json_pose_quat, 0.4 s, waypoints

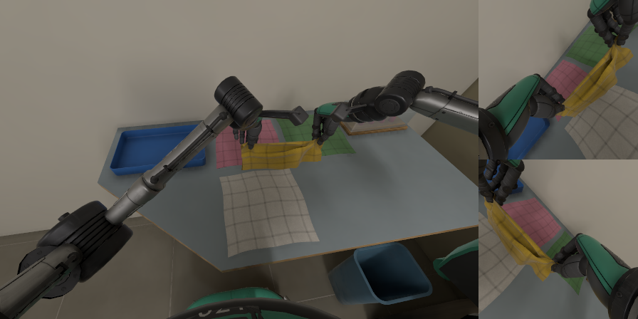R 468 -294 167, 1 0 -100, 97 24 1, 1, tips 14 37 126, 20 53 126, 4 53 127, -13 48 122, -28 49 109. L 472 -103 170, 2 -1 -100, -94 35 -2, 0, tips 14 -40 125, 22 -51 126, 4 -51 126, -12 -47 122, -28 -49 110. Base. Head -9 46. Camera 108 -9 539, 64 -11 -76, -15 -99 1
{"right": {"position": [0.468, -0.294, 0.167], "rotation": [0.004, 0.616, 0.787, 0.002], "gripper": 0.001, "thumb": [0.014, 0.037, 0.126], "index": [0.020, 0.053, 0.126], "middle": [0.004, 0.053, 0.127], "ring": [-0.013, 0.048, 0.122], "little": [-0.028, 0.049, 0.109]}, "left": {"position": [0.472, -0.103, 0.170], "rotation": [0.003, -0.571, 0.821, -0.010], "gripper": 0.000, "thumb": [0.014, -0.040, 0.125], "index": [0.022, -0.051, 0.126], "middle": [0.004, -0.051, 0.126], "ring": [-0.012, -0.047, 0.122], "little": [-0.028, -0.049, 0.110]}, "base": [0.000, 0.000, 0.000], "head": [-0.150, 0.801]}

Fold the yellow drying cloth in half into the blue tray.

{"right": {"position": [0.467, -0.297, 0.166], "rotation": [0.004, 0.617, 0.787, 0.003], "gripper": 0.000, "thumb": [0.017, 0.061, 0.117], "index": [0.020, 0.039, 0.121], "middle": [0.005, 0.045, 0.123], "ring": [-0.013, 0.047, 0.122]}, "left": {"position": [0.472, -0.105, 0.169], "rotation": [0.005, -0.571, 0.821, -0.009], "thumb": [0.017, -0.060, 0.117], "index": [0.020, -0.038, 0.121], "middle": [0.005, -0.046, 0.123]}, "base": [0.028, 0.062, -0.002], "head": [-0.153, 0.801]}
